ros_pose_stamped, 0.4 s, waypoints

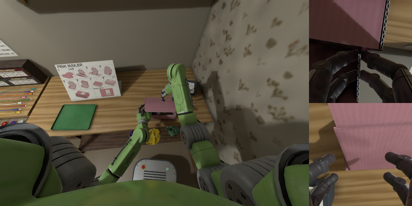R 547 -75 165, 8 -1 -100, -2 100 -1, 76, tips 19 -46 146, 18 46 146, -18 46 147, -18 -46 147. L 498 100 100, 93 4 -37, -10 99 -14, 0, tips 18 5 146, 18 -7 146, -18 -8 146, -18 4 146. Base. Camera 102 5 786, 54 4 -84, 7 -100 0
right_pose: {position: {x: 0.5472, y: -0.0752, z: 0.1653}, orientation: {x: -0.011, y: 0.999, z: -0.003, w: 0.038}}
right_gripper: {position: 0.0760}
right_thumb: {thumb_x: 0.0185, thumb_y: -0.0464, thumb_z: 0.1463}
right_index: {index_x: 0.0184, index_y: 0.0456, index_z: 0.1465}
right_middle: {middle_x: -0.0184, middle_y: 0.0462, middle_z: 0.1467}
right_ring: {ring_x: -0.0184, ring_y: -0.0461, ring_z: 0.1468}
left_pose: {position: {x: 0.4984, y: 0.0996, z: 0.1004}, orientation: {x: -0.079, y: 0.825, z: -0.028, w: 0.559}}
left_gripper: {position: 0.0000}
left_thumb: {thumb_x: 0.0182, thumb_y: 0.0047, thumb_z: 0.1456}
left_index: {index_x: 0.0184, index_y: -0.0073, index_z: 0.1457}
left_middle: {middle_x: -0.0184, middle_y: -0.0077, middle_z: 0.1457}
left_ring: {ring_x: -0.0184, ring_y: 0.0043, ring_z: 0.1458}
base: {forward: 0.0000, left: 0.0000, turn_left: 0.000}

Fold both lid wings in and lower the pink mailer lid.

right_pose: {position: {x: 0.5408, y: -0.0387, z: 0.1407}, orientation: {x: -0.011, y: 0.999, z: 0.003, w: 0.035}}
right_gripper: {position: 0.0766}
right_thumb: {thumb_x: 0.0186, thumb_y: -0.0466, thumb_z: 0.1460}
right_index: {index_x: 0.0184, index_y: 0.0462, index_z: 0.1463}
right_middle: {middle_x: -0.0184, middle_y: 0.0465, middle_z: 0.1467}
right_ring: {ring_x: -0.0184, ring_y: -0.0464, ring_z: 0.1468}
left_pose: {position: {x: 0.4986, y: 0.1000, z: 0.0997}, orientation: {x: -0.081, y: 0.825, z: -0.030, w: 0.559}}
left_thumb: {thumb_x: 0.0192, thumb_y: -0.0214, thumb_z: 0.1276}
left_index: {index_x: 0.0184, index_y: 0.0322, index_z: 0.1162}
left_middle: {middle_x: -0.0184, middle_y: 0.0318, middle_z: 0.1161}
left_ring: {ring_x: -0.0184, ring_y: -0.0327, ring_z: 0.1168}
base: {forward: 0.0000, left: 0.0002, turn_left: 0.000}
